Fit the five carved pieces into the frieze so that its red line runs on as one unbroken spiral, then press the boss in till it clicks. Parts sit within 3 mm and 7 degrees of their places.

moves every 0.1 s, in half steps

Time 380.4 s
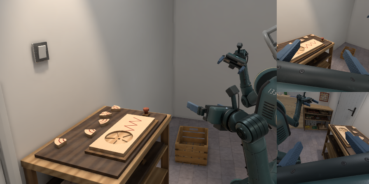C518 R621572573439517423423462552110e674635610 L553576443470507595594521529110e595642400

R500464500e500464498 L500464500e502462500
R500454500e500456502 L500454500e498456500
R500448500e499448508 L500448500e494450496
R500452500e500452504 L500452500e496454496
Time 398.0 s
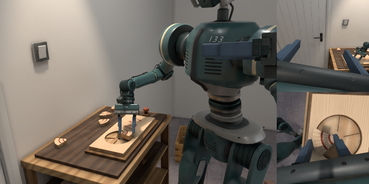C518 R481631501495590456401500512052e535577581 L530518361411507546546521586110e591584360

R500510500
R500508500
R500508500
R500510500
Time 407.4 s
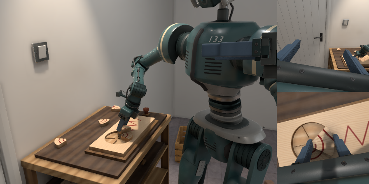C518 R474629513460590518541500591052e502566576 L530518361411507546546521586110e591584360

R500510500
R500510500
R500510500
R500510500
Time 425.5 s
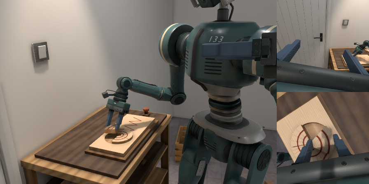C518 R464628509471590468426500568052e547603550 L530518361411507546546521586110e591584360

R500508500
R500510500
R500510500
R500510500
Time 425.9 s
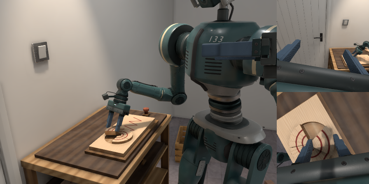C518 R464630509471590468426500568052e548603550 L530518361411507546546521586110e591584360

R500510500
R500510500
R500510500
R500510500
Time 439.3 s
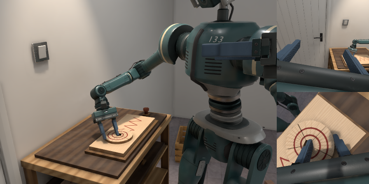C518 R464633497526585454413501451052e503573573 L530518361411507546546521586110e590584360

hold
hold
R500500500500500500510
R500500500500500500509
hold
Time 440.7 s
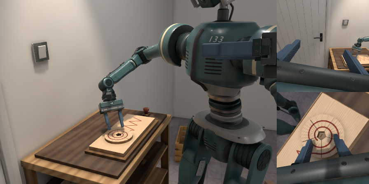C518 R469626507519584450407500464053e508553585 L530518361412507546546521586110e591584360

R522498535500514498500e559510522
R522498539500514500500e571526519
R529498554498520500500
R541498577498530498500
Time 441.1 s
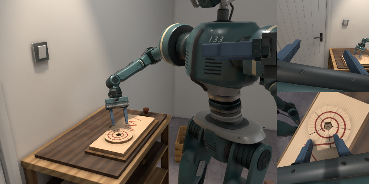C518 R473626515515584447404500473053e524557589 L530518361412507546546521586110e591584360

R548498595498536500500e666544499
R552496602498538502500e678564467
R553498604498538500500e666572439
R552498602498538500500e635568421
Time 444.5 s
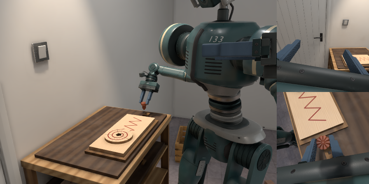C518 R504622572465580450418500557032e585584556 L530518361411507546546521586110e591584360

R451488393e488528475
R449496390
R449498390
R451498391
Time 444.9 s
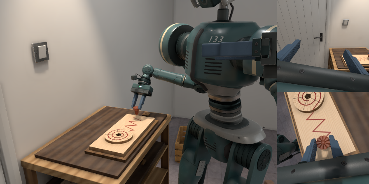C518 R491619546466580450418500557032e581590551 L530518361411507546546521586110e591584360

R451498391
R451498393
R451498395
R454500403
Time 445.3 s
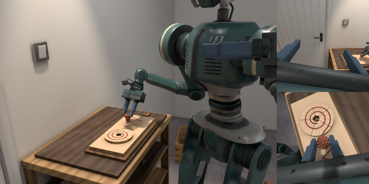C518 R482619525466580450418500557032e571598547 L530518361411507546546521586110e591584360

R459500413
R467502428
R474506444500500502500
R480508461
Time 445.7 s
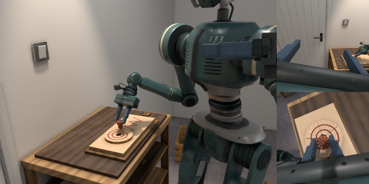C518 R473620506466580450418500557032e561604542 L530518361411507546546521586110e591584360

R490510473
R495510486
R498506494
hold
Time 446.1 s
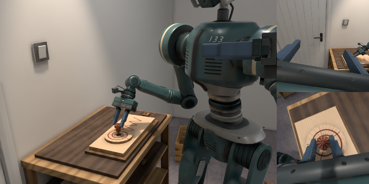C518 R471622502466580450418500557032e560605539 L530518361411507546546521586110e591584360

hold
hold
R500502500500502500500
R500506500
R500508500
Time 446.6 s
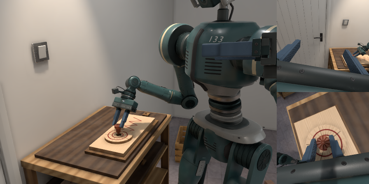C518 R471623502465580451418500557032e560605539 L530518361411507546546521586110e591584360

R500508500
R500510500
R500510500
R500510500
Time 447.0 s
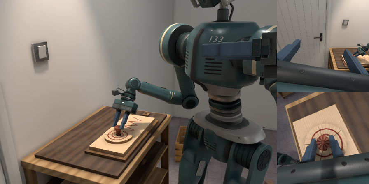C518 R471625502465580451418500557032e561605539 L530518361411507546546521586110e591584360

R500508500
R500508500
R500510500
R500510500
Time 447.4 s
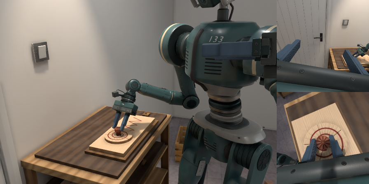C518 R471627502465580451418500557032e562605538 L530518361411507546546521586110e591584360

R500510500
R500510500
R500508500
R500508500
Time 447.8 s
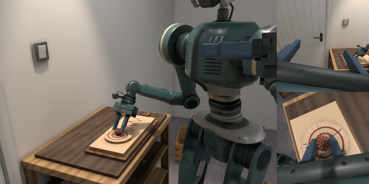C518 R471629502465580451418500557032e562605538 L530518361411507546546521586110e591584360

R500510500
R500510500
R500512500
R500500500
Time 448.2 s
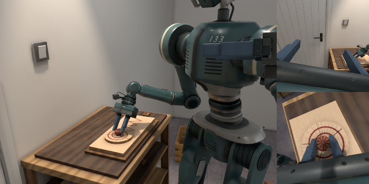C518 R471630502464579450418499557032e563604538 L530518361411507546546521586110e591584360

hold
hold
hold
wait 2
R500494500
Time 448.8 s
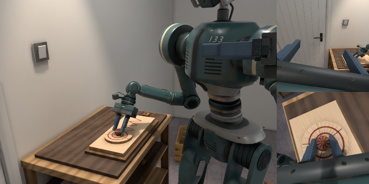C518 R471630502465580451418500557032e563605538 L530518361412507546546521586110e591584360

R500490500
R500492502
hold
hold
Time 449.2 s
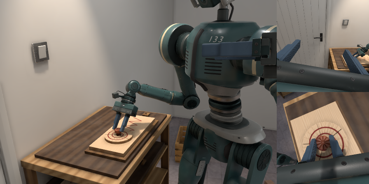C518 R471628502465580451418500557032e562605538 L530518361411507546546521586110e591584360

R500500500
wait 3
R500504498
R500508498
R500510500
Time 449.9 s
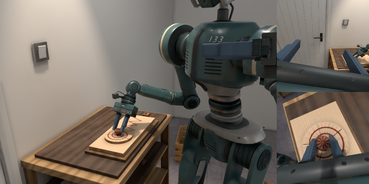C518 R471629502465580451418500557032e563605538 L530518361411507546546521586110e591584360

R500510500
R500508500
R500510502
R498510502
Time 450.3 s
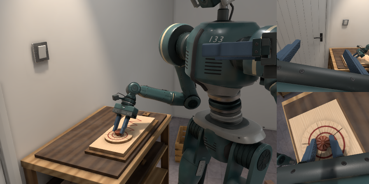C518 R471631502465580451418500557032e563604537 L530518361411507546546521586110e591584360

R498508500
R498506500
R500500500500500500500
hold
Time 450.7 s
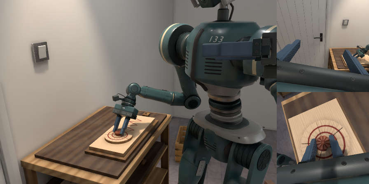C518 R471631502465580450418500557032e563604537 L530518361411507546546521586110e591584360

hold
hold
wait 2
R498500500500500500510
R498500500500502500509
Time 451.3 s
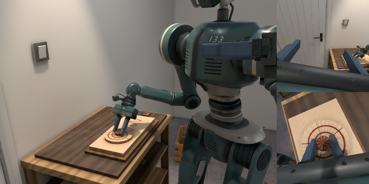C518 R471631502465580450418500557037e563604537 L530518361412507546546521586110e590584360

hold
R500498500
R502492500
R500488500
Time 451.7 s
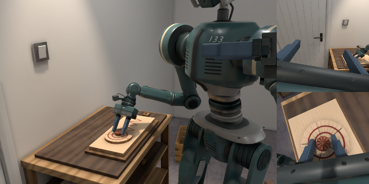C518 R471631502465580451419500558041e563605537 L530518361411507546546521586110e591584360

R500488500
R500490500
R500490498500498500489
R500490498
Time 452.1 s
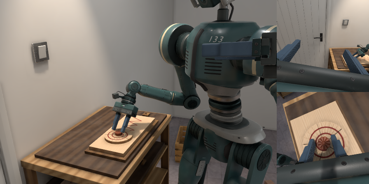C518 R471629502465580451418500558041e562605537 L530518361411507546546521586110e591584360

R500492498500500500500
R500496498
hold
hold
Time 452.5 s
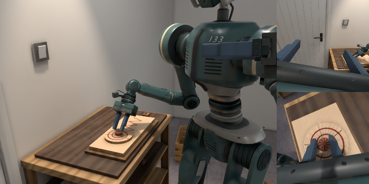C518 R471627501465580451418500558030e562605537 L530518361411507546546521586110e591584360

R500500500500500500478
hold
hold
hold
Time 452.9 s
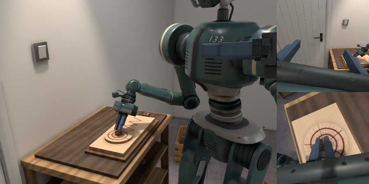C518 R471627501465580451418500558009e562605537 L530518361411507546546521586110e591584360

hold
hold
R500502500
R500506500
R500510500
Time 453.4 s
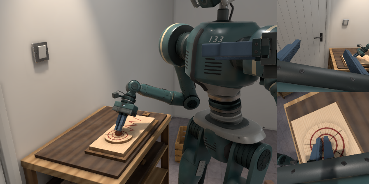C518 R471628501465580451418500558006e562605537 L530518361411507546546521586110e591584360

R500510500
R500510500
R500512500
R500516500
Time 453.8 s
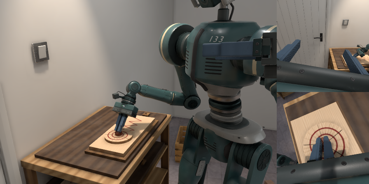C518 R471629501464579450418499558006e563605537 L530518361411507546546521586110e591584360

R498520500
R500524500
R500528500
R498530500
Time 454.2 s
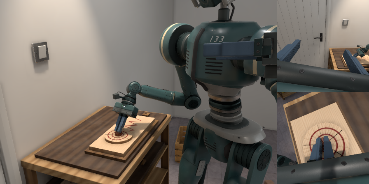C518 R471629501463578450418499557006e563605537 L531518361411507546546521586110e591584360

R498536500
R498540500
R498504500502500498500
R498504502502500496500
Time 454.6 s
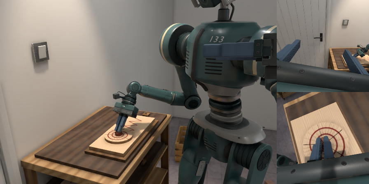C518 R471629501464578450418499557007e563605537 L530519361411507546546521586110e591585360

hold
R500504500
L500500500
hold
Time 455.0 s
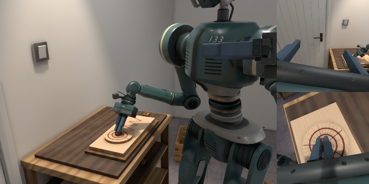C518 R471629501464579450418499557007e563605537 L530518361411507546546521586110e591584360

R502500500502500498500
R502490500
R500478504502500498540
R497464516500500500540
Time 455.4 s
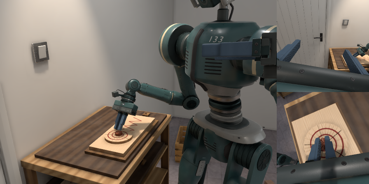C518 R471627502465580451418499557011e562605537 L530518361411507546546521586110e591584360

R492456530500500500540
R487452545500500500540
R484450557500500500540
R484454561500500500540
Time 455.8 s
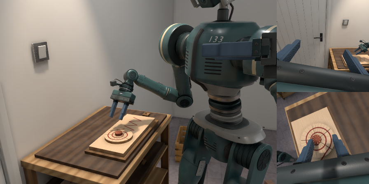C518 R468615512465579451418499558052e556604543 L530518361412507546546521586110e591584360

R484462555500500500540
R487472541500500500533
R492482526
R497494512
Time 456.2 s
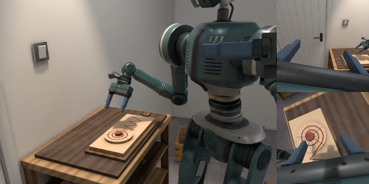C518 R466609520465579450418500558083e551603549 L530518361412507546546521586110e591584360

hold
hold
hold
hold
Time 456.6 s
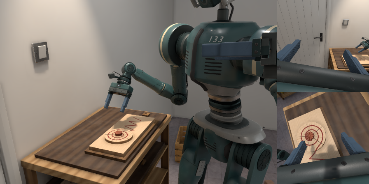C518 R466609521465579450418500558089e551603549 L530518361412507546546521586110e591584360

hold
hold
hold
hold
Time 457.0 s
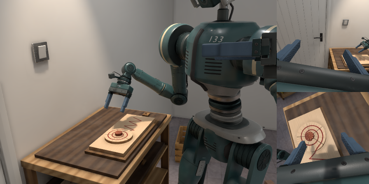C518 R466609521465579450418500558089e551603549 L530518361411507546546521586110e591584360

done
